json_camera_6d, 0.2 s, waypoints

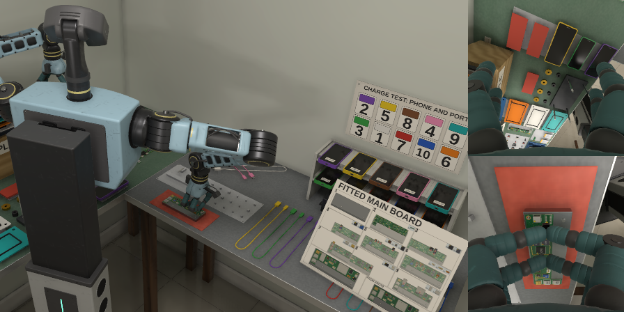R -138 188 1739, -14 81 57, -57 41 -71, 0, tips 19 -7 109, 19 7 110, -19 6 109, -19 -6 109. L -652 -237 1789, -7 84 53, 97 19 -18, 112, tips 19 66 131, 19 -66 131, -19 -66 131, -19 66 131. Base. Camera 1982, 7 -84 -53
{"right": {"position": [-0.138, 0.188, 1.739], "rotation": [0.808, 0.426, -0.406, -0.572, 0.407, -0.712], "gripper": 0.000, "thumb": [0.019, -0.007, 0.109], "index": [0.019, 0.007, 0.110], "middle": [-0.019, 0.006, 0.109], "ring": [-0.019, -0.006, 0.109]}, "left": {"position": [-0.652, -0.237, 1.789], "rotation": [0.252, -0.501, 0.828, 0.965, 0.194, -0.176], "gripper": 0.112, "thumb": [0.019, 0.066, 0.131], "index": [0.019, -0.066, 0.131], "middle": [-0.019, -0.066, 0.131], "ring": [-0.019, 0.066, 0.131]}, "base": [0.000, 0.000, 0.000]}

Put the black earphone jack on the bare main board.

{"right": {"position": [-0.141, 0.189, 1.738], "rotation": [0.808, 0.428, -0.405, -0.572, 0.403, -0.714], "gripper": 0.000, "thumb": [0.019, -0.003, 0.107], "index": [0.019, 0.002, 0.106], "middle": [-0.019, 0.002, 0.107], "ring": [-0.019, -0.002, 0.107]}, "left": {"position": [-0.652, -0.237, 1.789], "rotation": [0.252, -0.501, 0.828, 0.965, 0.194, -0.176], "gripper": 0.112, "thumb": [0.019, 0.066, 0.131], "index": [0.019, -0.066, 0.131], "middle": [-0.019, -0.066, 0.131], "ring": [-0.019, 0.066, 0.131]}, "base": [0.000, 0.000, 0.000]}
